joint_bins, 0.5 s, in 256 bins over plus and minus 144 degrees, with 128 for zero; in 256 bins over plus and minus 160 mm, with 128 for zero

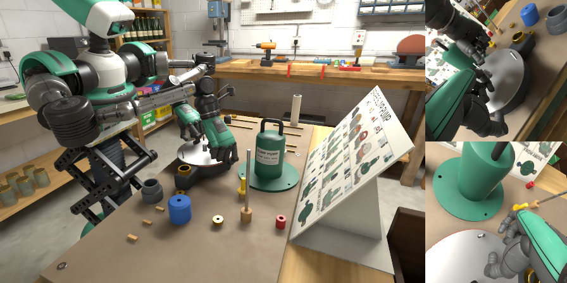R joints 92 31 -78 90 60 -93 82, 579 -91 884, -23 13 -96, 87 -41 -27, 25, tips 17 19 106, 16 74 108, 6 43 74, -10 40 66, -21 39 60. L joints 99 36 -97 129 41 -71 76, 442 -24 881, 13 -4 -99, -89 44 -13, 24, tips 17 -19 106, 17 -74 108, 6 -43 74, -10 -40 66, -22 -39 60. Torso joints 191. Base. Camera 831 -684 1254, -38 82 -43, 91 41 -3

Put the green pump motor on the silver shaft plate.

131 130 130 130 130 125 125 65 128 128 128 128 128 128 128 128 128 128 128 128 128 128 128 131 130 133 128 135 127 124 65 128 128 128 128 128 128 128 128 128 128 128 128 128 128 128 128 128 128 128
